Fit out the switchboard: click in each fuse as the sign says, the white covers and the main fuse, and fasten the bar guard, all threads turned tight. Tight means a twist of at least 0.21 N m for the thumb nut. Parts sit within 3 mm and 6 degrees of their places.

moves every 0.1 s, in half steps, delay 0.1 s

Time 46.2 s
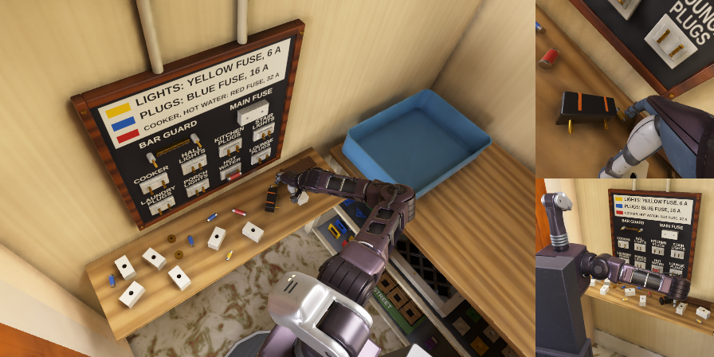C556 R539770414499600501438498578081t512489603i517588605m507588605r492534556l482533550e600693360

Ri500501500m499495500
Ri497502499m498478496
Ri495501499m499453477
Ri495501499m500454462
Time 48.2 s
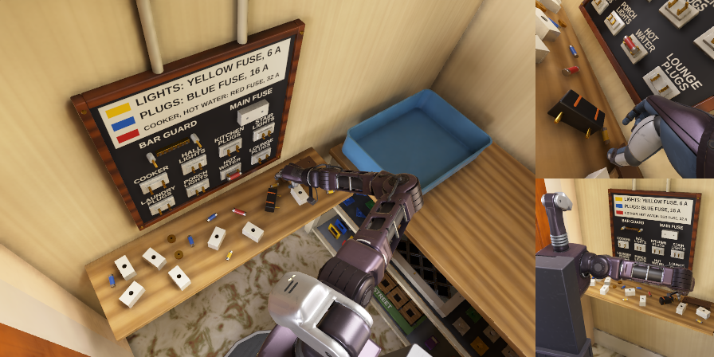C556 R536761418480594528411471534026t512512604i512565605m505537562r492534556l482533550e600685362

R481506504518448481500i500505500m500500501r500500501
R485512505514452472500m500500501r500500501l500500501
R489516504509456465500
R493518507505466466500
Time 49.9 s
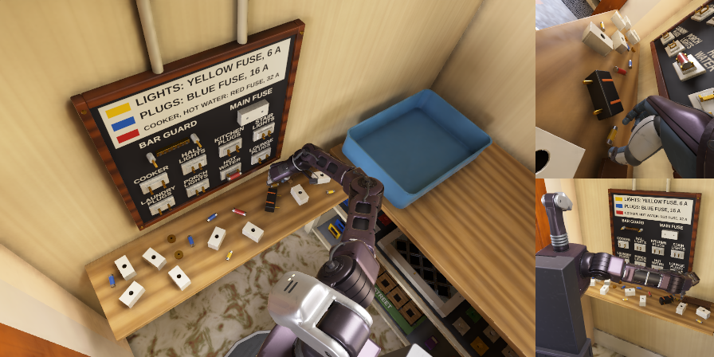C556 R530770423493598521405500469026t512513604i513566605m505537562r492534556l482533550e583699369

R496518499
R498512500
R500508500
hold
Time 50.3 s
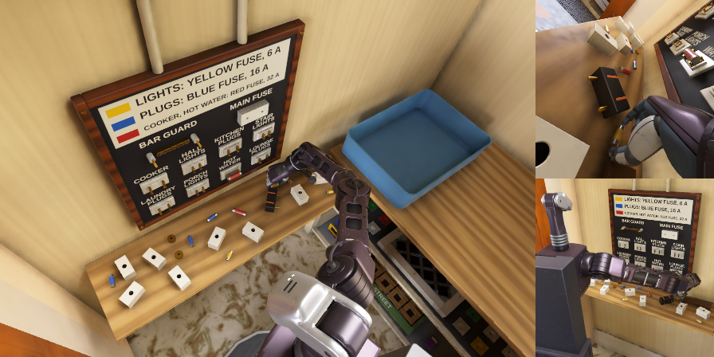C556 R530774423494598516406500465026t512513604i513566605m505537562r492534556l482533550e575704370

hold
R498500498
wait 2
Rt500506500i500495500
hold
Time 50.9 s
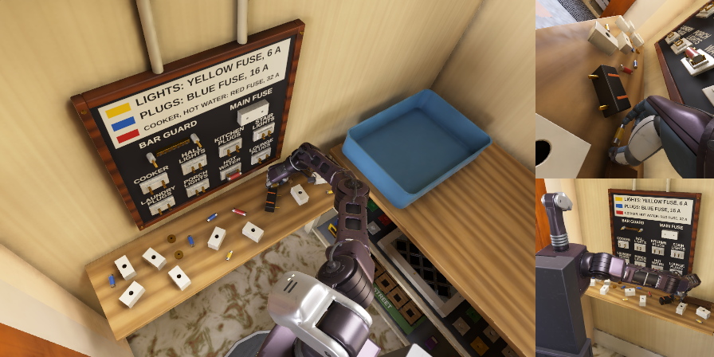C556 R530774423494598516406500466025t512513604i513566605m505537562r492534556l482533550e574704370

hold
Rt500504500i500496500
Rt500504500i500496500
Rt500501500i500499500
Rt502515496i502486496m500500499r500500498l500500499
Rt503529489i504472489m500500497l500500498
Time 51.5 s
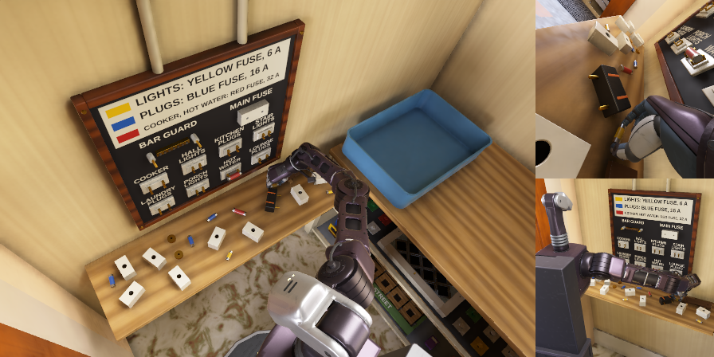C556 R530774423494598516406500466017t512519605i513561605m505536562r492534556l482533550e574704370

Rt505538482i506463482r500500497l501500498
Rm500500497l501500498
Rt504537482i506463482m500500497r500500498l501501498
Rr500500498
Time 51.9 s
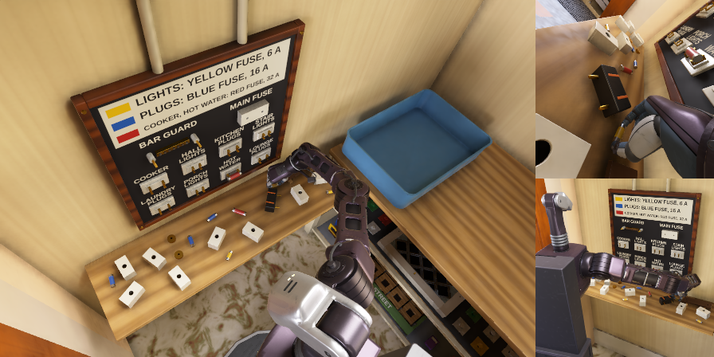C556 R530774423494598516406500466014t513522604i513560605m505536559r492534553l482533548e574704370

Rm500500497r500500498l500500498
hold
Ri506462481m500500497r500500498l500500498
R498496498
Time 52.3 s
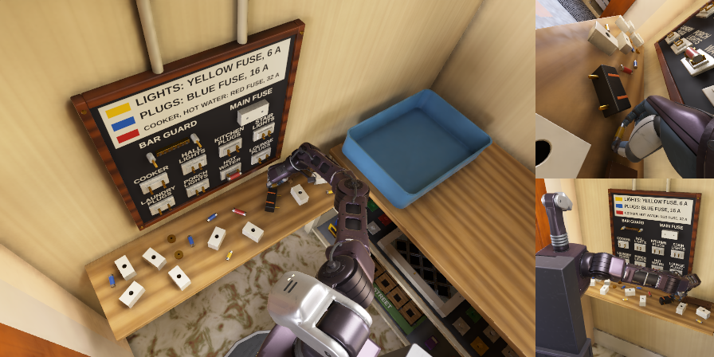C556 R530774423494598516406500466013t512522604i513560605m505537556r492534551l482534546e574704370

R499484496
R499472496504500501500m500501499r500501498l500501498
R496456487511498504500
R490448476521496508500
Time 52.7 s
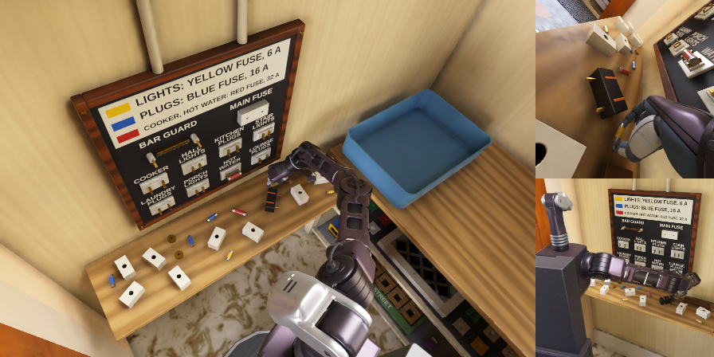C556 R529772423494598517406500466013t512522604i514560605m505537554r492534549l482534544e577702370

R483444462532492514500
R473448450543490519500t506536482m500500499r500501499
R462452442549486520500
R453454438553484522500
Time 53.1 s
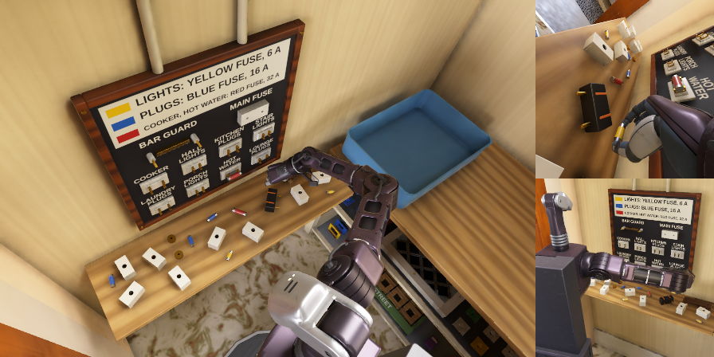C556 R526761417484591538408500461014t512522604i514560605m505538553r492535548l482535543e592691366

R443454436553482522500
R433456436553480522500
R421458436550480524500e503518494
R411462436548482526500e495550495
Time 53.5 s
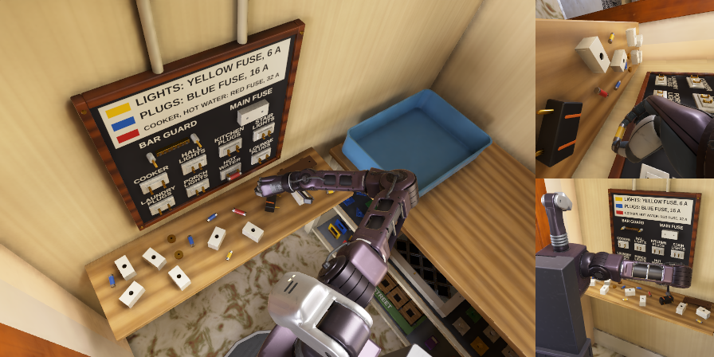C556 R515751405466567565413504451014t512522604i514560605m505537552r492535547l482535543e598683364

R403466434548486528500e489578492
R395468433547488530500e473600491
R391474432544492535500e459622482
R389478433542496537500e447636469
